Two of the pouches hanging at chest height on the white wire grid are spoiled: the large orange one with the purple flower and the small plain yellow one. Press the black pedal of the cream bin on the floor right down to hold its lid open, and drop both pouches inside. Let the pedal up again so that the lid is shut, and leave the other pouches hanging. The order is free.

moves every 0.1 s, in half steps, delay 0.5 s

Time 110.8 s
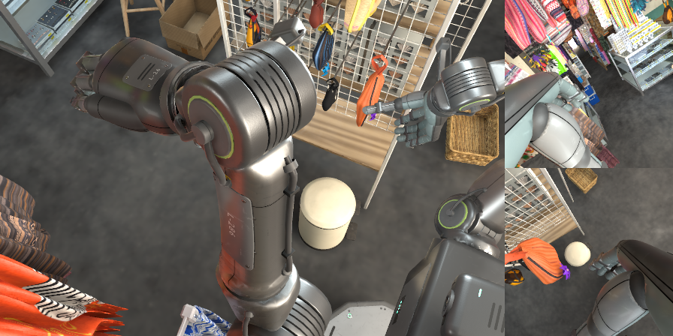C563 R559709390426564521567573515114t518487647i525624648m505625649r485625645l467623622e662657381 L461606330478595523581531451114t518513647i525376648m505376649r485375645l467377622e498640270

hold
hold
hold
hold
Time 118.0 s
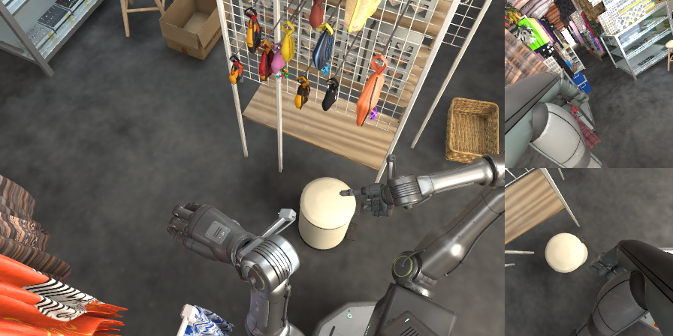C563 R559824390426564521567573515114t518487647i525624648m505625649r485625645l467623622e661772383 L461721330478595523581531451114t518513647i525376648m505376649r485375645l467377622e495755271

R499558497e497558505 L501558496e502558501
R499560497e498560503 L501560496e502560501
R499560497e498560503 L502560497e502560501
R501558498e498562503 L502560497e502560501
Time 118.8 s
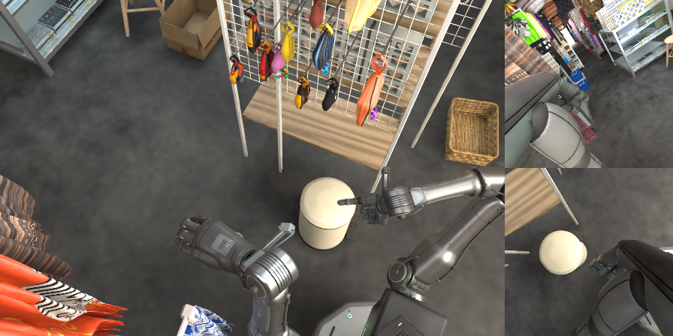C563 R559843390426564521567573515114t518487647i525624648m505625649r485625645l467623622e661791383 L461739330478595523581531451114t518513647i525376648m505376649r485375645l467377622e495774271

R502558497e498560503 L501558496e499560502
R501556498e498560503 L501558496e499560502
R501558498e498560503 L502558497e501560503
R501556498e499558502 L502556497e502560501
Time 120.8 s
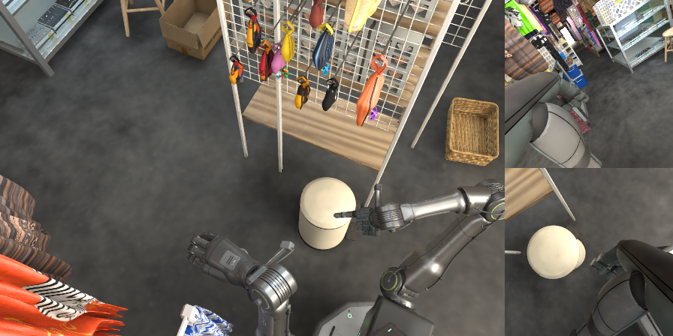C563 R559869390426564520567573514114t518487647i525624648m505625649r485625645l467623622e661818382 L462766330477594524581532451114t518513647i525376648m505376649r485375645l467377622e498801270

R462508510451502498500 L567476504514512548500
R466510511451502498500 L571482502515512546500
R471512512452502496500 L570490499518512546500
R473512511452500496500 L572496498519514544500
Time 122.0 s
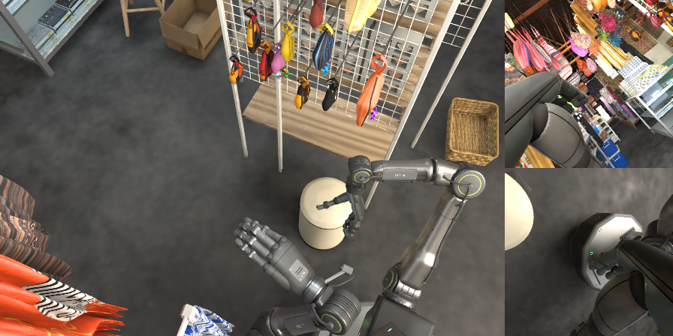C563 R546875392430565470571558461114t518487647i525624648m505625649r485625645l467623622e644824404 L488757333431551551531585457114t518513647i525376648m505375649r485375645l467377622e486821286

R511508502451494498500 L536572476527528528500
R513504502451494498500 L527580475529530525500
R518504502451494501500 L515594478529532522500
R518502502451494501500 L504606483528536519500
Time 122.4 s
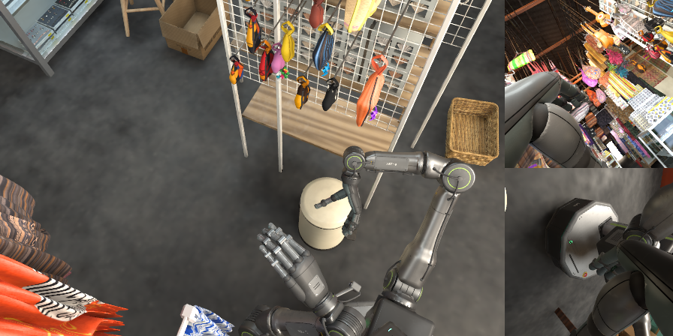C563 R545877393432555453572545448114t518487647i525624648m505625649r485625645l467623622e641831411 L497763331429527565508595468114t518513647i525376648m505375649r485375645l467377622e481835292

R522500503450494503500 L488618497524536511500
R522498503452496504500 L474626507518538505500
R524494504452496504500 L462630520508534498500
R526494508452498506500 L454630532497528493500
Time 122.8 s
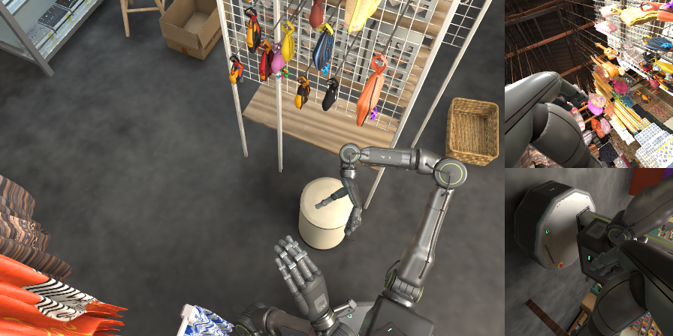C563 R547877393434541437575528440114t518487647i525624648m505625649r485625645l467623622e639836415 L502774328438506579489598484114t518513647i525376648m505375649r485375645l467377622e475855298

R528494509452498506500 L451624544488520489500
R528494512451500508500 L449620555479514488500
R529494515451502508500 L449614565469510489500
R528494516450504510500e508538513 L449612569463506490500
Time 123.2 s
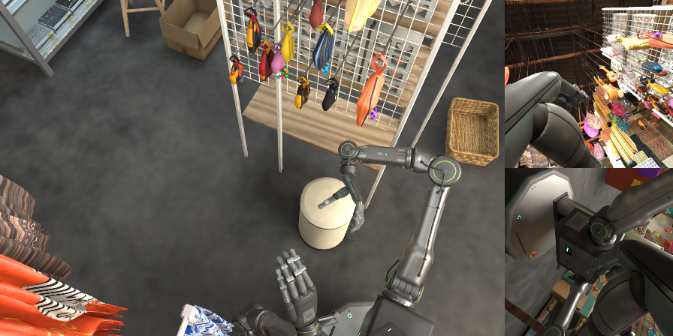C563 R550876393435521427576513436114t518487647i525624648m505625649r485625645l467623622e639843420 L500793329455493589482598498114t518513647i525376648m505375649r485375645l467377622e472888302

R527496518450506510500e517544514 L450610570461504490500
R525496520450508510500e526558515 L449610569460504492500
R524498521453512509500e527560511 L448612566460504492500
R522502525454514508500e528554509 L448614564461506493500
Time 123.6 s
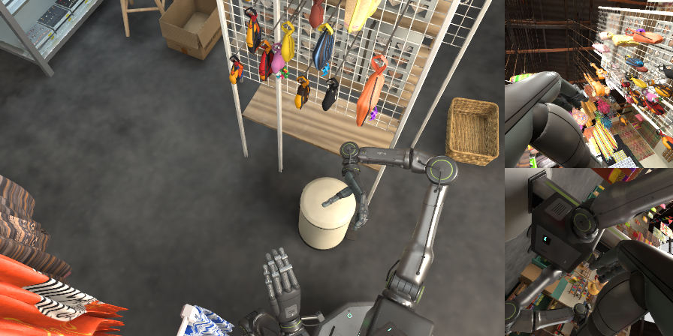C563 R554875395435498424576498435114t518487647i525624648m505625649r485625645l467623622e641850423 L493813337463504593487599491114t518513647i525376648m505375649r485375645l467377622e475912301

R520506528454518508500e525544505 L448616559464506493500
R519508529455520506500e516524501 L449620555465508491500
R517512533456524504500e508508498 L448622552467508492500
R515514534457526503500e507504497 L447622546467508492500
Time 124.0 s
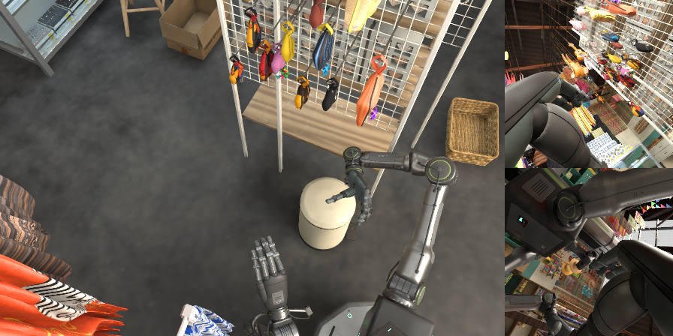C563 R557873399433475431574484434114t518487647i525624648m505625649r485625645l467623622e644858425 L484831349466525590491595470114t518513647i525376648m505375649r485375645l467377622e478923299

R517516536458528501500e494490498 L450622541470508492500
R518518538461528500500e491488499 L454620536472510491500
R519520539462528499500e498492499 L456622533474510492500
R523524542463530497500e513512499 L455626530474512492500
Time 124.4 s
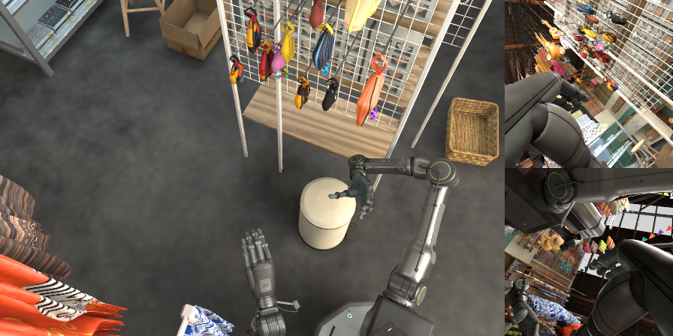C563 R560874405427457447567469433114t518487647i525624648m505625649r485625645l467623622e646862425 L476851358470544585494588452114t518513647i525376648m505375649r485375645l467377622e480933296

R526528547463532497500e527524496 L457630529474512492500
R533530548463534497500e535528495 L459632525475512490500
R536532551466536497500e539530492 L461634522478512490500
R537534552467536495500e540528491 L463636519478512490500
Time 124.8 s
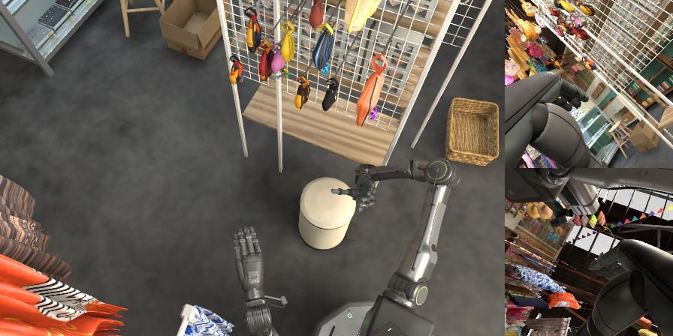C563 R561877411422448466559456432114t518487647i525624648m505625649r485625645l467623622e646861425 L470869364476557579494580440114t518513647i525376648m505375649r485375645l467377622e482940293

R541536554467538495500e542530487 L467638517478514490500
R545540555467538495500 L469640513478514490500
R549542557468540493500 L471640512480514491500
R550546555471540490500 L473640508480514491500
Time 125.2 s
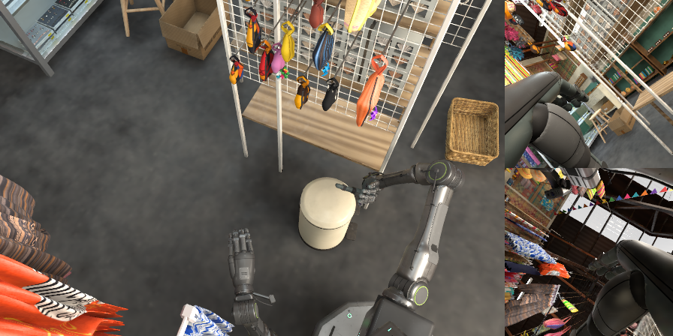C563 R566882421417445495544439434114t518487647i525624648m505625649r485625645l467623622e650865424 L463893369484570570493570429114t518513647i525376648m505375649r485375645l467377622e484951287

R545546552472538488500 L475636505481514492500
R541546547475536488500 L479628503481512492500
R534540540479530488500 L484608502484510494500
R528534531483526489500 L488588499486508496500
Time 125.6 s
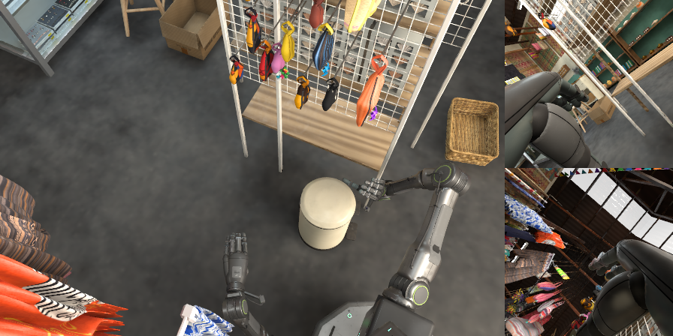C563 R572889432417449522529427438114t518487647i525624648m505625649r485625645l467623622e656869422 L458916372493578562491561422114t518513647i525376648m505375649r485375645l467377622e487958282

R517524521488516492500 L492558497492506497500
R510512509493510496500 L497532498
hold
hold
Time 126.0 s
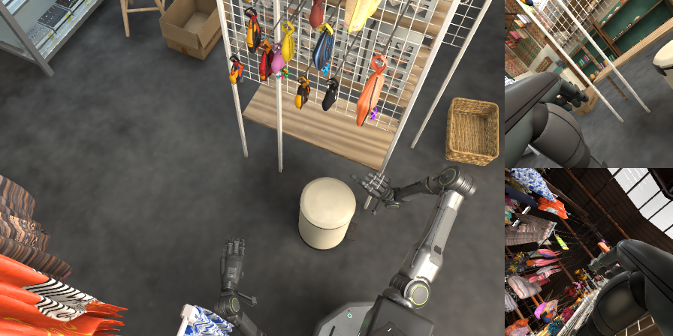C563 R578897440420458543514418445114t518487647i525624648m505625649r485625645l467623622e660871421 L455935372500584555488554417114t518513647i525376648m505375649r485375645l467377622e488962278

R501496498
hold
hold
hold
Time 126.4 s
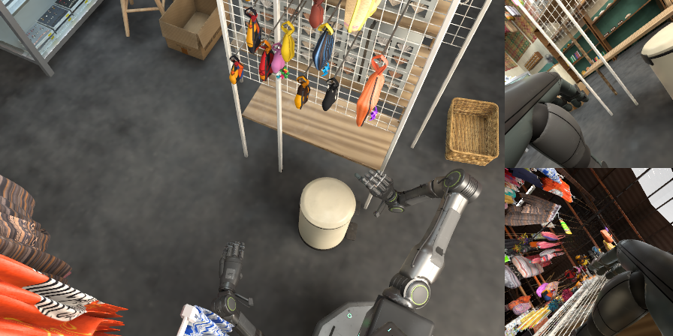C563 R581901444423464553506414449114t518487647i525624648m505625649r485625645l467623622e665873418 L454945372503586551486551415114t518513647i525376648m505375649r485375645l467377622e489965276

R500494500 L499496502
hold
R500494500 L499496502
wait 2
R502508504493504496500 L498510499498502499500
R506524509486510493500 L497524498496504499500
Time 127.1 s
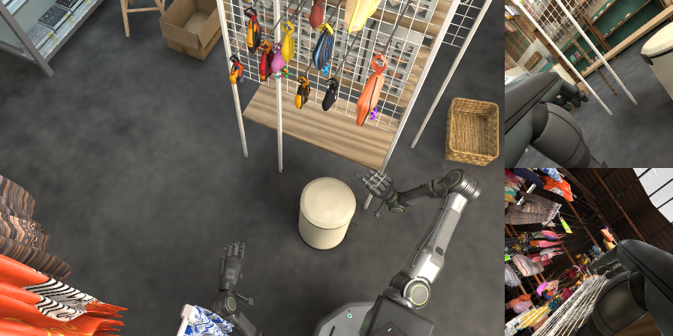C563 R581901444423464553505414450114t518487647i525624648m505625649r485625645l467623622e664873419 L454945372503586551486551415114t518513647i525376648m505375649r485375645l467377622e489964276

R508544517476516489500 L495544497494504498500
R510560524468520486500 L495558497492506497500
R510574528463522483500 L493568496491506496500
R510582531459522482500 L493572496491508496500
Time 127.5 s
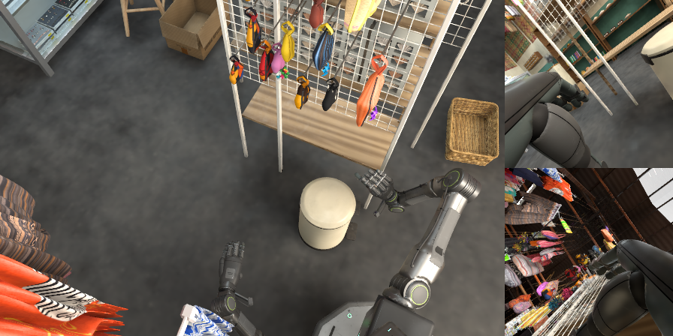C563 R581901444423464553505414450114t518487647i525624648m505625649r485625645l467623622e664873419 L453945372503586551486551415114t518513647i525376648m505375649r485375645l467377622e488964276

R509588533458522484500 L494572494491508496500
R508590534458522484500 L494572494492506497500
R507592533458520484500 L496574492492506497500
R505590532460518485500 L494574491492506497500
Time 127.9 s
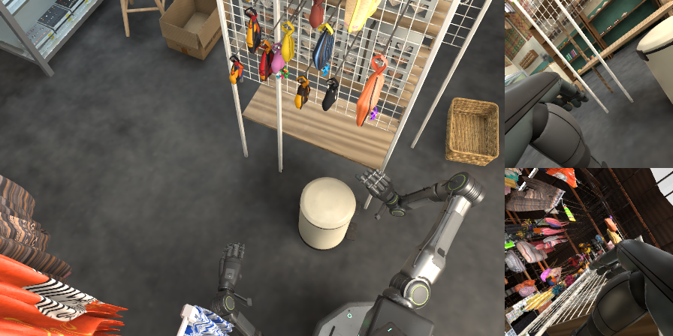C563 R582907447426474561498409459114t518487647i525624648m505625649r485625645l467623622e670878415 L453951372505588548485548414114t518513647i525376648m505375649r485375645l467377622e489965275

R503586528460516488500 L497574491491506496500
R500580524462514489500 L498572489492506497500
R498578521462512489500 L499572490492506497500
R498576518461508490500 L499572487492506497500
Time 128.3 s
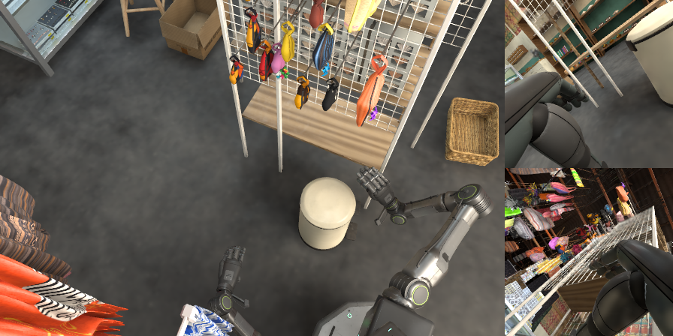C563 R584924454434498575485403483114t518487647i525624648m505625649r485625645l467623622e682892407 L452964371509590543482544412114t518513647i525376648m505375649r485375645l467377622e489967273

R496578517461506490500 L501572488492506497500
R497578515461502493500 L501574488492506497500
R501578510461500493500 L501572488494504498500
R505576503462498496500 L501572488493504500500
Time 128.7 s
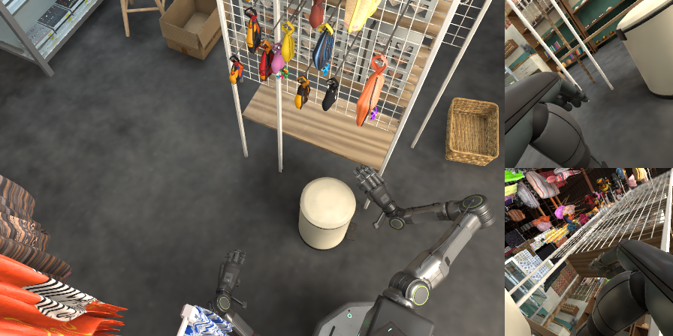C563 R584939459441518579478403506114t518487647i525624648m505625649r485625645l467623622e686902402 L452976370512592538480540411114t518513647i525376648m505375649r485375645l467377622e490969271

R510570492463496497500 L502572487493504500500
R511562483467496499500 L504572486493504500500
R509552480471494500500 L506572484493504500500
R506548477473494501500 L506572484493504500500
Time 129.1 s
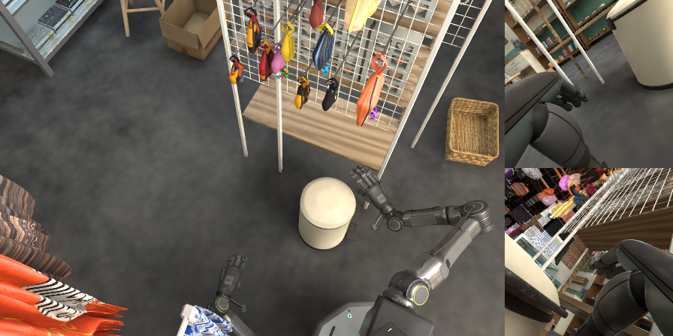C563 R584952462445537574474407527114t518487647i525624648m505625649r485625645l467623622e687908399 L452988368515593533477536410114t518513647i525376648m505375649r485375645l467377622e490970270

R501542481474492502500 L506572484493504500500
R497540483474492502500 L506570484493504500500
R492536490474490502500 L506566484
R487534494473490501500 L506560484494504501500
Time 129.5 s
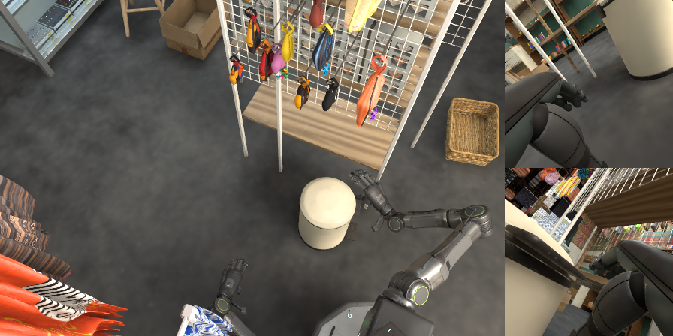C563 R585963461444550566472414542114t518487647i525624648m505625649r485625645l467623622e689911397 L452999366516594530475533409114t518513647i525376648m505375649r485375645l467377622e491971269

R483530500473488501500 L504550486
R479526503472488503500 L505540489
R476522503472488503500 L503524492497500501500
R474518499474488507500 L502512497
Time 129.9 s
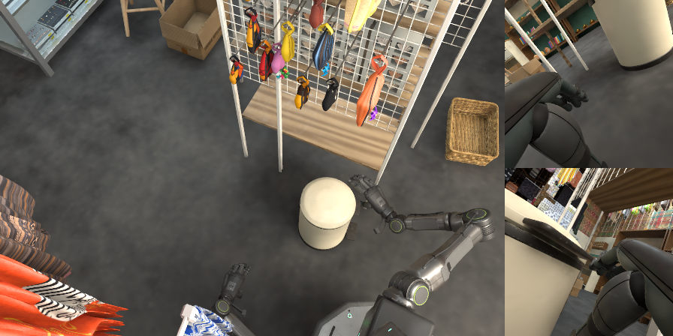C563 R585972457441559554471421554114t518487647i525624648m505625649r485625645l467623622e690913394 L453999363517595525473529408114t518513647i525376648m505375649r485375645l467377622e491972268

R471512490478488512500
R470506480483488518500
R465504469484486523500
R456502461485486529500
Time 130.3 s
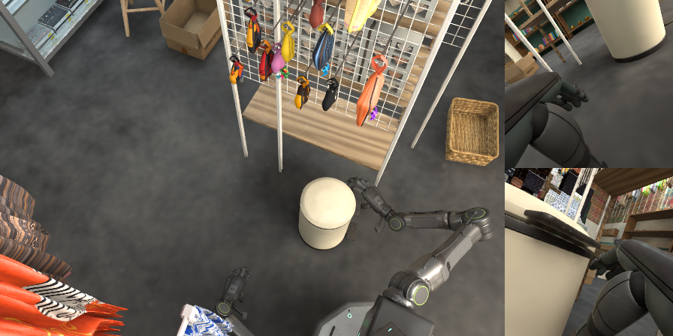C563 R582978457437566541468430564114t518487647i525624648m505625649r485625645l467623622e689913397 L454999361517596523472527408114t518513647i525376648m505375649r485375645l467377622e492973267

R446502454485484533500t508501501i503498501
R439502451485484536500t510501501
R431504449484484538500t512502502i503498501
R428504446486486539500t512502502i503498501 L502498501
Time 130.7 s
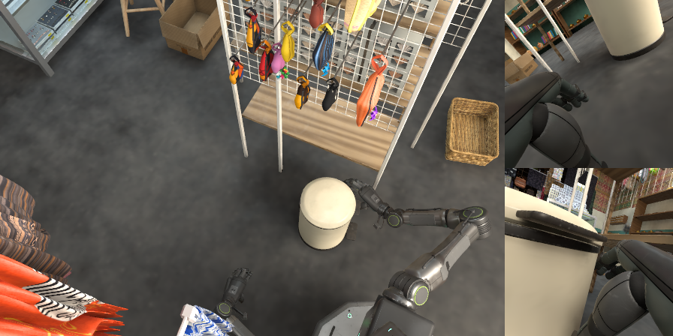C563 R578980455430566529468436570114t512487646i523625648m505625649r485625645l467623622e688916396 L454999361517596522472526408114t518513647i525376648m505375649r485375645l467377622e492973267

R423504446488488540500t513504502i503498501
R421504449488488540500 L502498501
R418502450489488541500t511507503
R414502452490490539500
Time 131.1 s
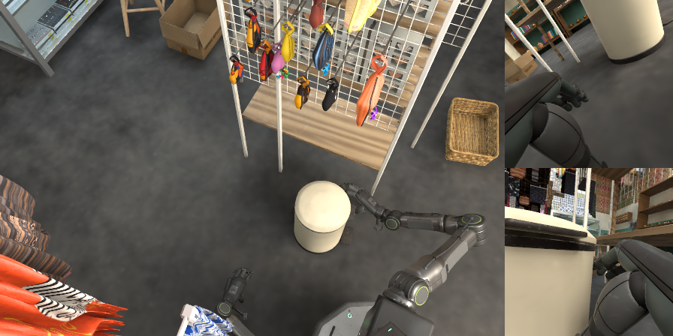C563 R570981448418555517472437573114t512485646i524625648m505625649r485625645l467623622e687930391 L454999361517596522472526408114t518513647i525376648m505375649r485375645l467377622e492973267

R413502454490490539500t508510503
R412502455492492538500t507511504i499500500
R410502459492492538500t506512504
R407500459494492537500t505513504
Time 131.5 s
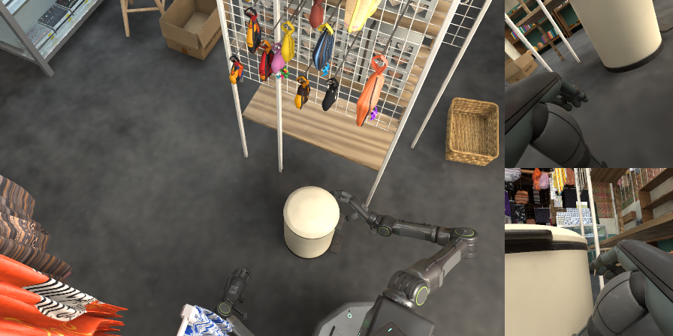C563 R558982440408539507479438575114t518482645i526624649m505625649r485625645l467623622e681949383 L454999361517596522472526408114t518513647i525376648m505375649r485375645l467377622e492973267

R405500462494492537500t504513504
R404500464497494537500t503513504
R401500467497494537500t502513504
R400500469499494538500t501514504
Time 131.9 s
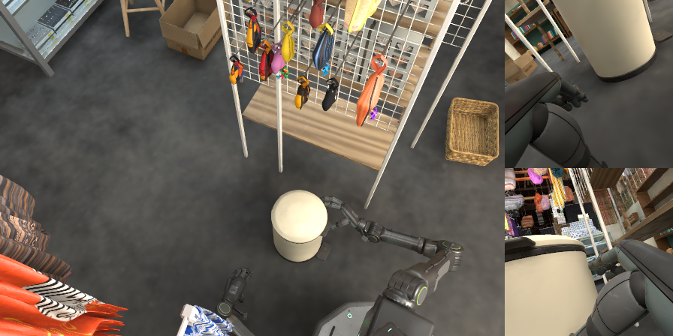C563 R545982433402521499487438577114t520482645i526624649m505625649r485625645l467623622e669968375 L454999361517596522472526408114t518513647i525376648m505375649r485375645l467377622e492973267

R401500472499494538500t500514504
R400500474502496537500t499514504
R400500476503496536500
R399498478504498534500t498513503
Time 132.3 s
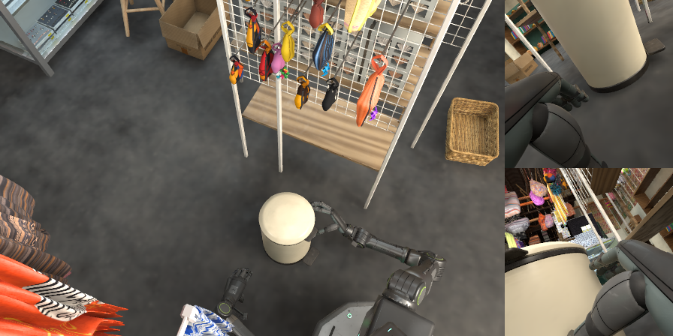C563 R531983427400502494494439579114t522484646i525624648m505625649r485625645l467623622e653982368 L454999361517596522472526408114t518513647i525376648m505375649r485375645l467377622e492973267

R401496482504500529500t497513503
R405496484505504525500t496512503
R411494486505506521500t495511502
R416494489505506518500t495510502i500498501
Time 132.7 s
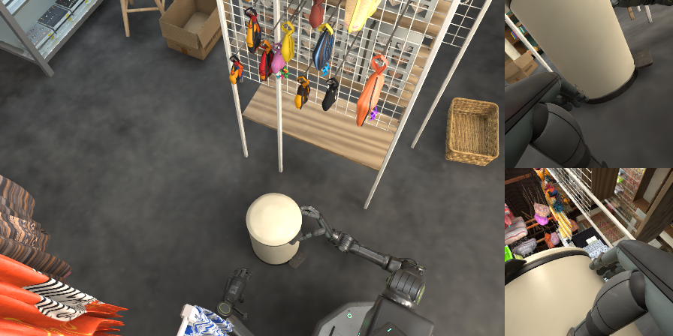C563 R517983423402483491503439579114t522486647i525625648m505625649r485625645l467623622e632992364 L454999361517596522472526408114t518513647i525376648m505375649r485375645l467377622e492973267

R422494491503506517500t495509502
R427494494504506515500t495508502m501497501
R433494496504506515500t495507501
R437494496505504513500i500501500
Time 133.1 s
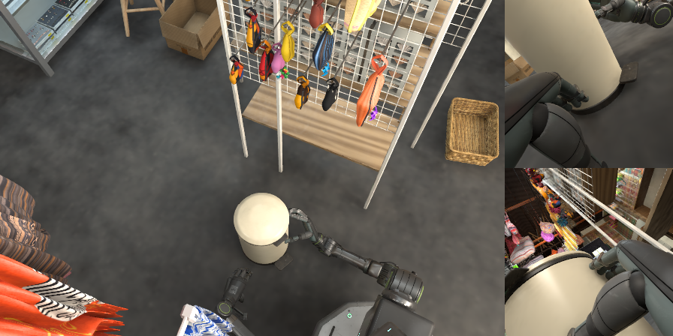C563 R503983420406469489511439578114t521489648i525625648m504626649r485625645l467623622e613995363 L454999361517596522472526408114t518513647i525376648m505375649r485375645l467377622e492973267

R443494498504504512500t494507501
R451494498505504511500t495506502m500496501
R458494498504504508500t495505501
R468492498t494505501m500495500
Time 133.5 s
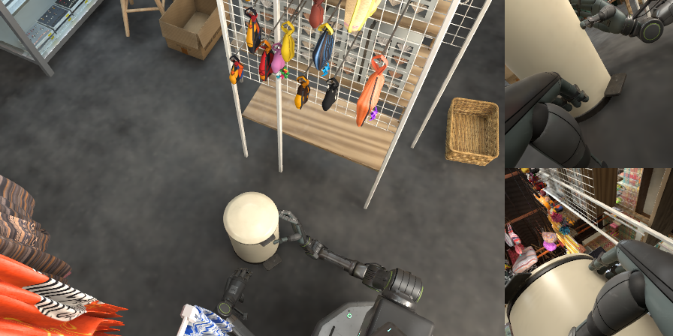C563 R492983419408461491518439577114t520490648i525623649m505626649r485625645l467623622e599996363 L454999361517596522472526408114t518513647i525376648m505375649r485375645l467377622e492973267

R477492499t494505501
R486492500502502504500t494504501m500495501
hold
Rm500495501
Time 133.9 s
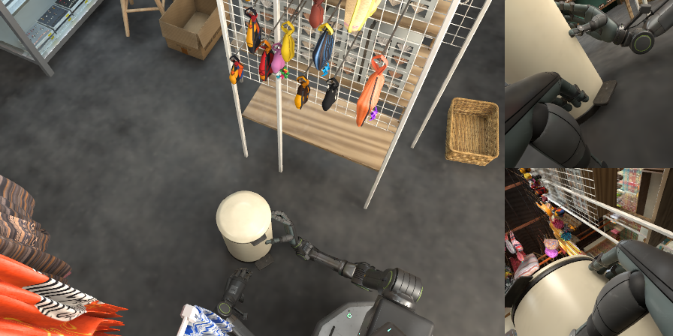C563 R485983419410456492522440576114t519490648i525623649m505627649r485625645l467623622e590995364 L454999361517596522472526408114t518513647i525376648m505375649r485375645l467377622e492973267

Rt495504501
hold
Rt495504501 Lt506497501i500497499m500499500
Rt494503500 Lt540472501i502485493m500490499r500496499
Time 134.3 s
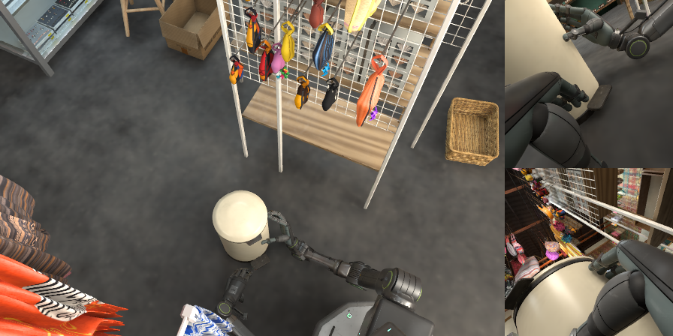C563 R482983419411454492525440576114t518489647i525622649m505625649r485625645l467623622e585993365 L454999361517596522472526408114t518513647i525376648m505375649r485375645l467377622e492973267

Lt567437486i504468481m500473494r498484495l497495497
Lt560407462i506461472m500457483r496470486l493491494
Lt515399445i505468474m501462480r495464477l489484487
Lt482427456m501473481r497477484l490483484
Lm500487488r498488490
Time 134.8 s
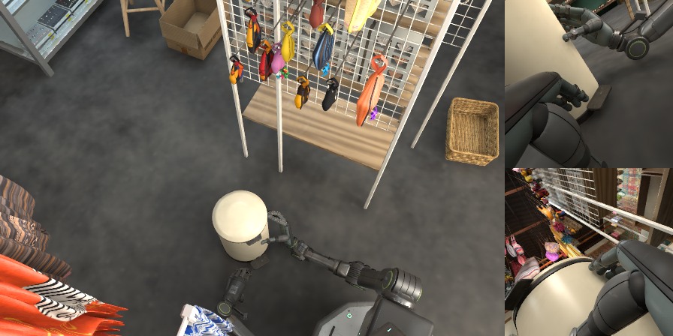C563 R482983419412454492525440576114t518488647i525622649m505625649r485625645l467623622e584993365 L454999361517596522472526408114t519512647i525375648m505375649r485375645l467377622e492973267

Lt487491497i501500499m500496496
Rt495503500 Lt494503507i502504504m500524516r500510508l499500500
Rm500495501 Lt491513516i502518514m500591524r504565523l502526515
Lt482520518i502527518m501625479r508614492l512576510
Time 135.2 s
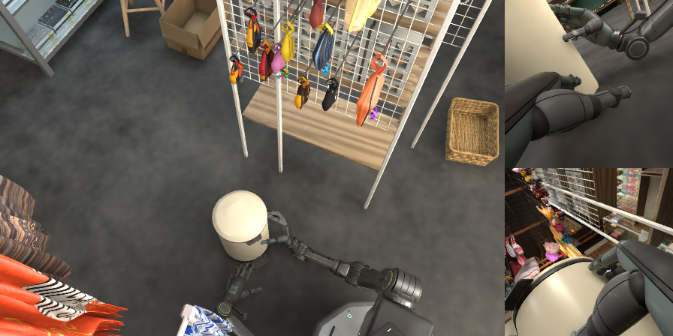C563 R482983419412454493525440576114t518488647i525622649m505625649r485625645l467623622e584993365 L454999361517596522472526408051t590400601i531335623m505327631r481338626l458366615e492973267

Lt476520513i502521513m501595434r507602442l519592469
Lt479515509i501511505m501538438r507551433l514560444
Rt495504500 Lt488505502i501503501l509517452
Rt495505500 Lt497502499m500500492
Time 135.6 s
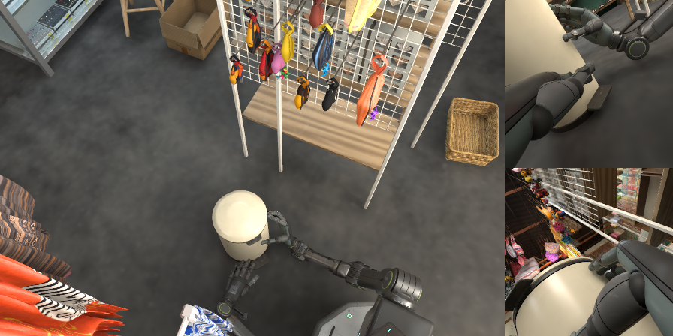C563 R482983419412454493525440576114t518488647i525622649m505625649r485625645l467623622e584993365 L454999361517596522472526408027t568382596i533339626m505337637r480341628l454360609e492973267

Rm500496502 Lt500502499i500500499m500499494r500499494l501499494
Lt500501499i500497498m500499496r500498495
Lt499502500l500500499
Rm500495501 Ll500500499
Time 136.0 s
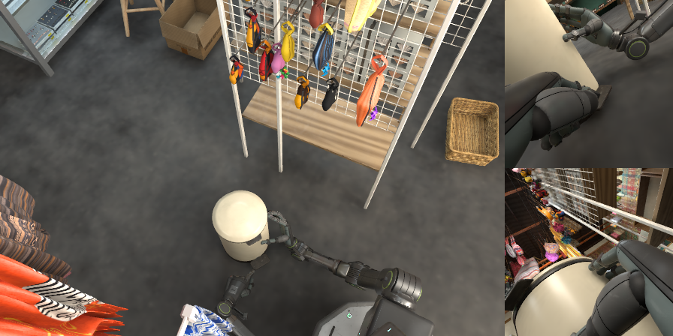C563 R482983419412454493525440576114t518487646i525622649m505625649r485625645l467623622e584993365 L454999361517596522472526408000t541405614i534369646m506453583r489457579l473456577e492973267

Rt495504501
Rt497510503i500499500m500495500r500499500l500499501
R506492499t499512502i500495500m500494499r500495500l500497502
R518488502t500515502i500493500m500491500r500492500l500494503
